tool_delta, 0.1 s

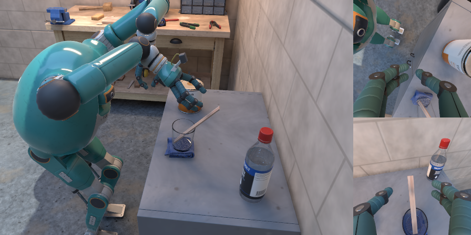R 74 451 743, 78 58 -22, -26 -1 -97, 80, tips 0 -49 146, 12 48 147, -12 48 147. L -103 527 969, -1 100 -1, 97 1 25, 13, tips 0 16 146, 12 -15 146, -12 -15 147. Camera 683, 0 58 81, 100 -1 0

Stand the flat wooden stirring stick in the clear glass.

R511500469500488500501t500500500i500500500m500500500 L500500500500500500501t500500500i500500500m500500500
